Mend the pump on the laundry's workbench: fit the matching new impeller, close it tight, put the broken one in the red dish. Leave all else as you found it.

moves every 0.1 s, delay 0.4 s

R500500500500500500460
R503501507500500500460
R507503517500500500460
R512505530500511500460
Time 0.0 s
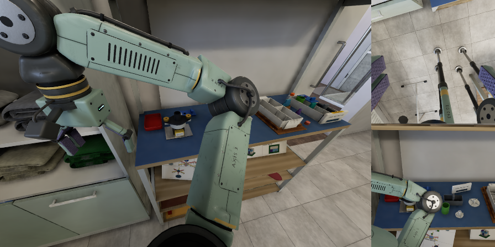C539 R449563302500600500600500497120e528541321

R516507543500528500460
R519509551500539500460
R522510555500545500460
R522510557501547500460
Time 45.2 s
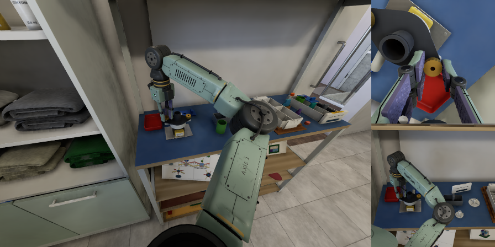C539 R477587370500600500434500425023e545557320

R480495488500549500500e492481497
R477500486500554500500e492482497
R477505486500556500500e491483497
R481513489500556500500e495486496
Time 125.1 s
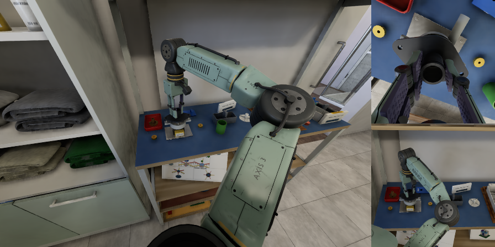C539 R490582373500600500579500562029e550541309

R500505500
R500505500
R500505500
R500504500
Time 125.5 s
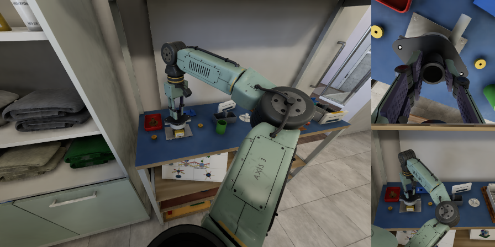C539 R490585374500600500578500562029e551542309

hold
hold
R500501500500500500510
hold
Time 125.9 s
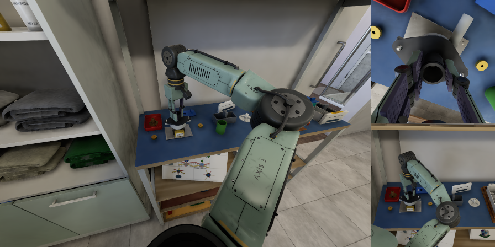C539 R490587374500600500579500562029e551544309

hold
hold
R500494500
R500483500e495491498
R500472500500494500500e492487498
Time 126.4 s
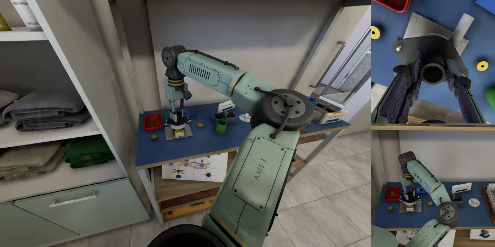C539 R490587373500600500579500562033e551544309

R501463501500483500500e490489500
R511467504500475500500e495495501
R528481509500470500500e505504499
R544495514500465500500e513512498
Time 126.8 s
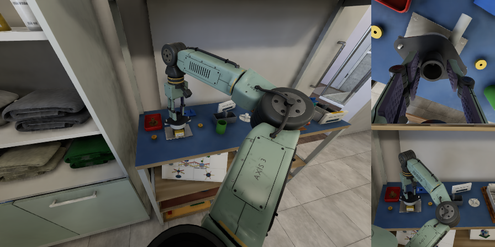C539 R490585373500600500579500562039e550542309

R553504518500460500500e515516498
R549517517500457500500e517521498
R539534513500456499500e519527498
R526547509501457499500e519528497
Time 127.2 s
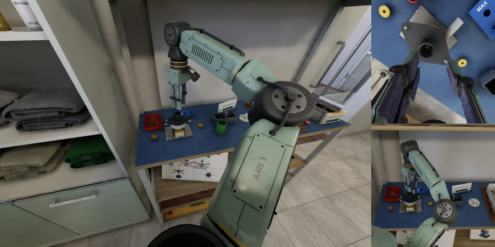C539 R493571375500600500558500581039e549540309

R512553504501459499500e517521494
R502546501500466500500e512517496
R500533500500475500500e508516499
R500521500500485500500e505512499
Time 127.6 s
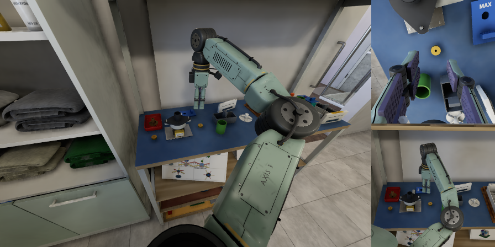C539 R516578382499600500493500600039e556549308

R500509500500494500500
hold
hold
hold
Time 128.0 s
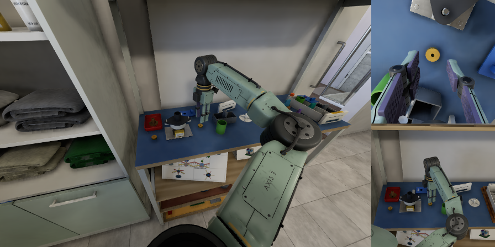C539 R519598383500600500444500583039e562558307

R500510500
R501520500
R501522500
R500518500
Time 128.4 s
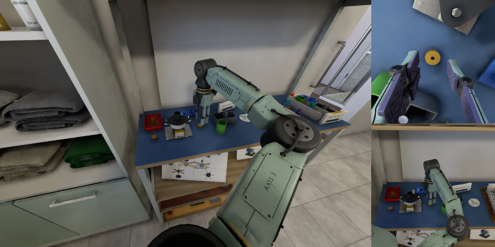C539 R519600383500600500440500580039e562559307

R500509500
R500503500
hold
R500500500500500500478
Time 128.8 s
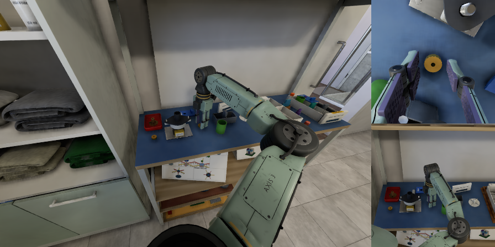C539 R520607383500600500440500580039e564563307

hold
hold
hold
hold
hold
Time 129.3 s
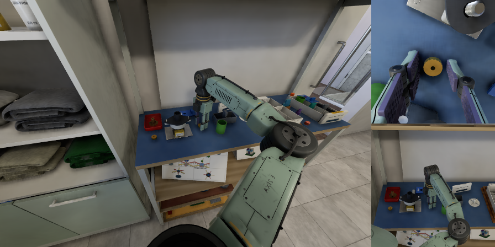C539 R520609383500600500440500580039e564565307

hold
R500500500500500500492
hold
hold
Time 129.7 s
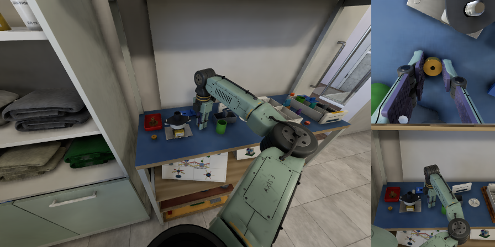C539 R520609383500600500440500580024e564565307

hold
R500500500500500500504
hold
hold
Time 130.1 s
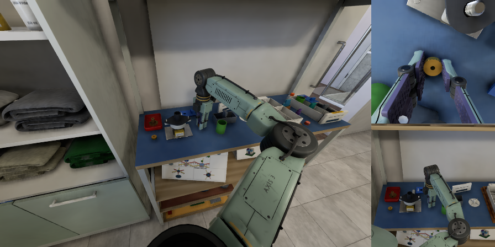C539 R520609383500600500440500580024e564565307

R500489500500492500500
R500476500500483500500e497488499
R499462499500468500500e493481501
R498454499500455500500e490471499
R491450497500448500500e487469500
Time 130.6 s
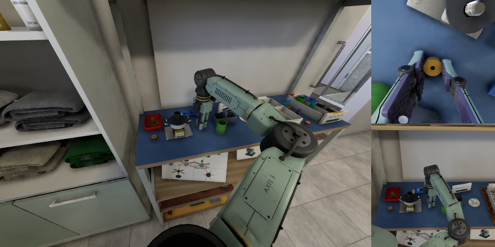C539 R520609383500600500440500580024e564565307

R483454493500446500500e486478503
R470472488500446500500e489492506
R462492485500450500500e492503509
R469507487500462500500e496509508
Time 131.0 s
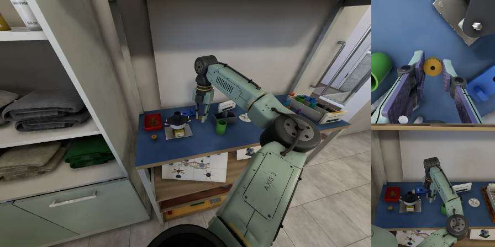C539 R519594383500600500411500545024e561556307

R484514493500476500500e500511505
R495511498499489501500e502508502
hold
R499500500500500500500
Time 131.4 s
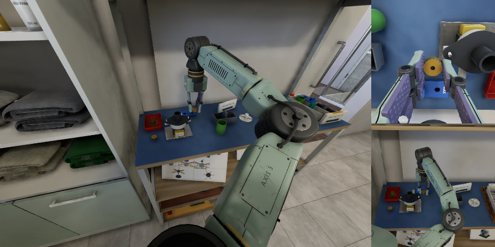C539 R510581379500600500403500476024e556551309

hold
R500500500500499500500
R500502500500497500500
R500504500500495500500
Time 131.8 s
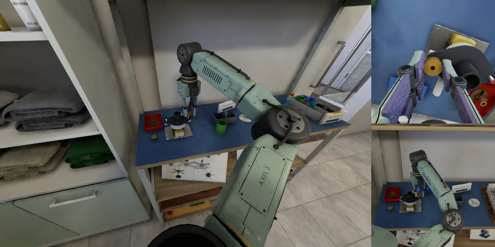C539 R503585376500600500415500448024e557554310

R500505500500496500500
R500504500
R500504500
R500504500
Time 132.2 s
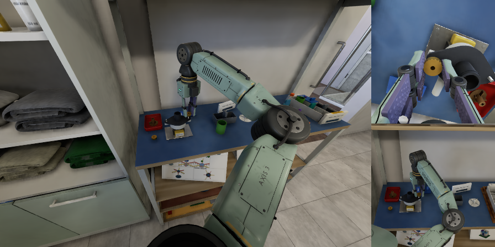C539 R503586376500600500416500446024e557555311

R500503500
hold
hold
R501501500500525500500e501495497
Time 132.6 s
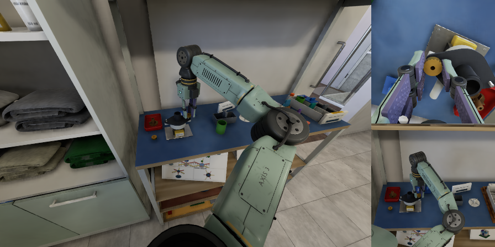C539 R503588376500600500418500443024e557556311

R501501500500550500500e501489494
R501501500500558500500
R501501500500558500500e500488494
R501501500500559500500
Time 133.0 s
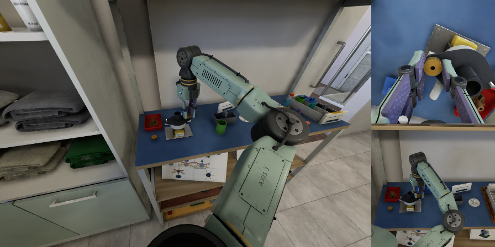C539 R503588377500600500415500447024e557556311

R500501499500559500500e499485493
R500501499500560500500
R500501499500560500500e497484494
R500501499500559500500
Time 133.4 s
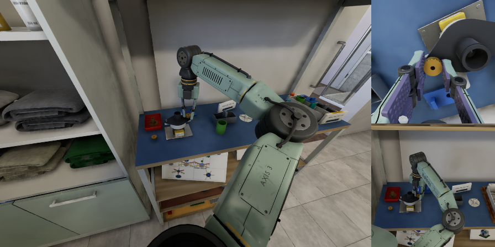C539 R503588377500600500405500530024e557551309

R500501499500558500500e500498499
R500501500500559500500
R500501500500559500500e501502500
R500501500500558500500
